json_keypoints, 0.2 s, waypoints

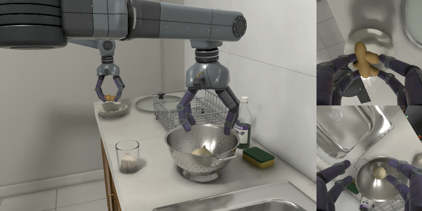R 766 -211 218, 5 1 -100, -77 64 -4, 88, tips 22 -54 176, 22 53 176, -22 53 176, -22 -53 176. L 591 562 98, -1 0 -100, 94 -34 0, 48, tips 22 30 176, 22 -36 176, -22 -27 176, -22 30 176. Camera 425 -915 535, 26 91 -32, 96 -28 -3
{"right": {"points": [759.3, -211.8, 338.1, 807.1, -245.4, 220.2, 724.2, -176.2, 216.4], "thumb": [21.7, -53.8, 176.0], "index": [22.1, 53.4, 176.2], "middle": [-22.1, 53.3, 176.2], "ring": [-22.1, -53.1, 176.3]}, "left": {"points": [591.7, 562.7, 218.1, 622.9, 550.8, 98.0, 559.2, 573.5, 98.2], "thumb": [22.0, 30.5, 176.3], "index": [22.1, -36.4, 175.9], "middle": [-22.1, -27.2, 176.0], "ring": [-22.1, 29.9, 176.1]}}

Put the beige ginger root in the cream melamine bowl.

{"right": {"points": [760.2, -213.3, 337.5, 807.6, -246.6, 219.5, 725.5, -177.9, 215.8], "thumb": [21.7, -53.4, 176.6], "index": [22.1, 53.8, 176.2], "middle": [-22.1, 53.7, 176.2], "ring": [-22.1, -53.5, 176.3]}, "left": {"points": [593.1, 569.5, 208.3, 618.4, 560.5, 88.2, 567.5, 578.7, 88.3], "thumb": [21.9, 18.2, 173.1], "index": [22.1, -19.0, 172.0], "middle": [-22.1, -11.4, 171.4], "ring": [-22.1, 13.9, 172.1]}}
